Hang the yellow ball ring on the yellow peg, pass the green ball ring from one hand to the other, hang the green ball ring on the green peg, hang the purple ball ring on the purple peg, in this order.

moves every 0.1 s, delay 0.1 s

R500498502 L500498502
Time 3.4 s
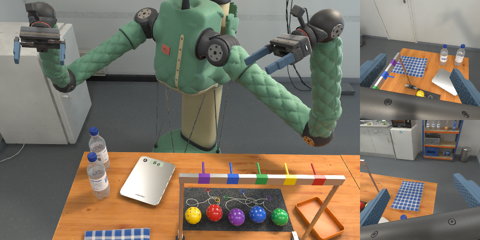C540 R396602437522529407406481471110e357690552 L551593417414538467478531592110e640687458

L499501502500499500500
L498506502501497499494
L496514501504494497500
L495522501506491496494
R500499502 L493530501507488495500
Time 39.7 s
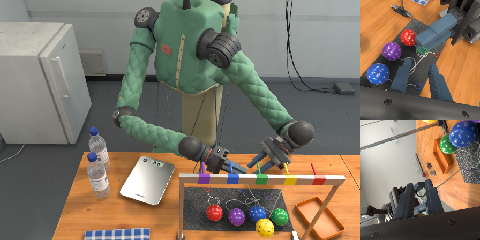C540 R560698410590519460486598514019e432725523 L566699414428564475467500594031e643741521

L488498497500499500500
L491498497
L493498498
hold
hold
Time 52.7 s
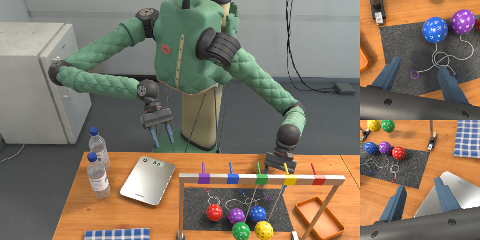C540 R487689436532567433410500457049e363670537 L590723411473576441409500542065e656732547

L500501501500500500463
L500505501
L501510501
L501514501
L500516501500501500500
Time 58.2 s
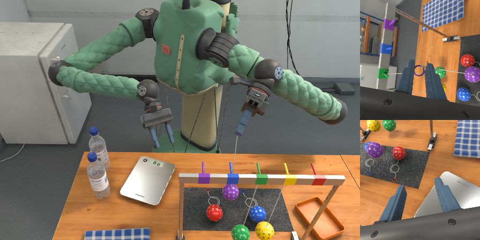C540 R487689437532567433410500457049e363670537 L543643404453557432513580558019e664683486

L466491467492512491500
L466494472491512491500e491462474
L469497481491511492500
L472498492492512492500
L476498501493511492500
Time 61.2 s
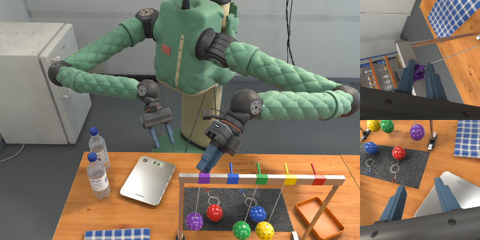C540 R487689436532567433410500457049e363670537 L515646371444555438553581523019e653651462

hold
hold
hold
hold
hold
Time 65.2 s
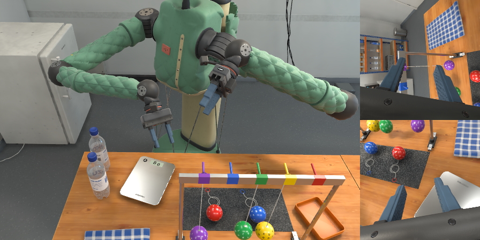C540 R487689437532567433410500457049e363670537 L519630418448551431527586544050e657660468

hold
hold
hold
hold
hold
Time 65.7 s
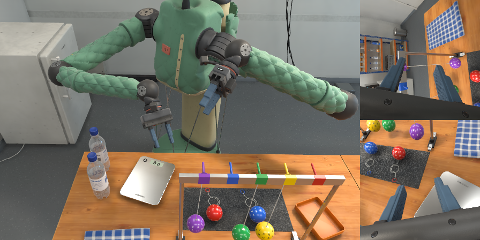C540 R487689437532567433410500457049e363670537 L519630418448551431527586544050e657660468

hold
hold
hold
hold
hold
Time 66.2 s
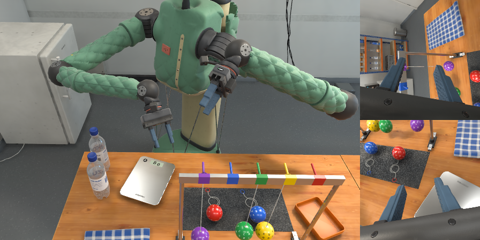C540 R487689437532567433410500457049e363670537 L519630418448551431527586544050e657660468

hold
hold
hold
hold
hold
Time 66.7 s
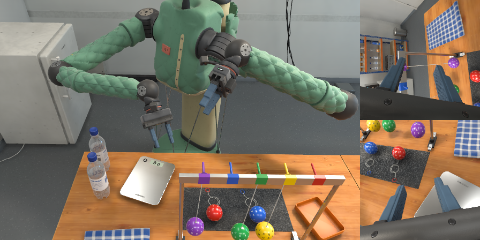C540 R487689437532567433410500457049e363670537 L519630418448551431527586544050e657660468

done
